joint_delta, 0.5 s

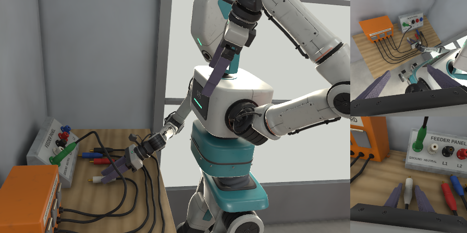R joints 16 29 -60 120 -20 -78 -114, 477 -103 28, 81 1 -59, 1 -100 0, 45. L joints 29 128 31 105 -15 104 24, 197 240 551, 19 -39 -90, -37 -88 30, 128. Torso joints 382. Base. Camera 464 995 751, -21 -90 -38, -98 20 8

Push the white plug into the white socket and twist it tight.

R501500499479500521507460 B500500500
